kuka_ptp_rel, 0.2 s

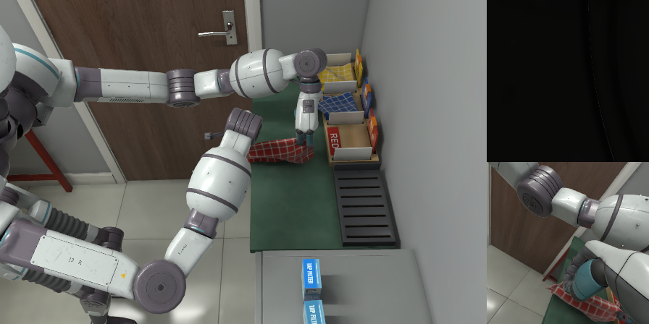R joints 91 13 -64 92 78 -70 -23, 674 220 133, 0 7 -100, 0 100 7, 0, tips 21 53 150, 29 69 154, 6 66 153. L joints 86 24 -27 63 71 -102 -69, 865 232 126, 1 8 -100, 1 100 8, 0, tips 20 -50 152, 31 -65 154, 5 -65 153. Torso joints 427. Base. Camera 781 -649 1125, -8 62 -78, 100 3 -8

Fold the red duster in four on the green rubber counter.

R: PTP_REL {A1 -1.23, A2 1.45, A3 0.16, A4 0.82, A5 0.44, A6 1.21, A7 -1.13}
L: PTP_REL {A1 -0.62, A2 -0.51, A3 -0.63, A4 0.58, A5 -0.83, A6 0.66, A7 0.55}
